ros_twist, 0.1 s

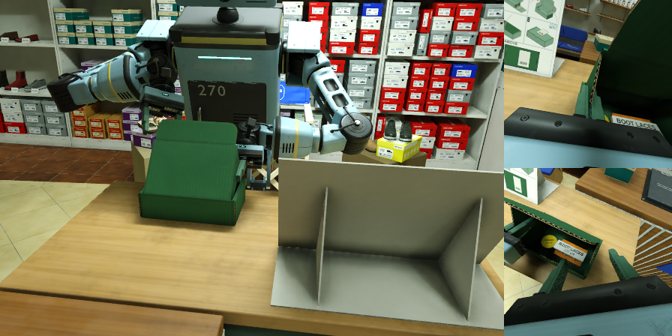R 458 -114 180, 73 19 -66, 49 -81 32, 75. L 527 93 98, 98 -3 -20, -3 -100 0, 2. Base. Camera 1448 227 494, -92 -9 -37, -11 99 2

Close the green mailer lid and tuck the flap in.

right_twist: {linear: {x: 0.051, y: 0.064, z: 0.138}, angular: {x: -0.93, y: 0.58, z: 1.08}}
right_gripper: {position: 0.080}
left_twist: {linear: {x: 0.000, y: 0.000, z: 0.000}, angular: {x: 0.00, y: 0.00, z: 0.00}}
left_gripper: {position: 0.000}
cmd_vel: {linear: {x: 0.000, y: 0.000}, angular: {z: 0.00}}
